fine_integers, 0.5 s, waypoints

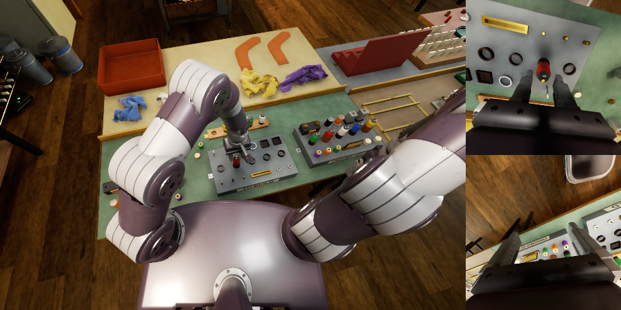R 263 -455 238, 1 -1 -100, 0 100 -1, 94. L 380 -17 143, 0 0 -100, -27 96 0, 41. Base. Head 0 62. Camera 6 -2 859, 47 0 -88, 0 -100 0
26329,-45493,23790,75,31365,-143,9400,37956,-1683,14256,-4211,31090,-7,4088,0,0,0,-4,10837

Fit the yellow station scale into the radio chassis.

26312,-45491,23785,75,31344,-149,9400,40014,1788,16694,-6862,30665,0,2488,-2,-7,-1,-19,10835
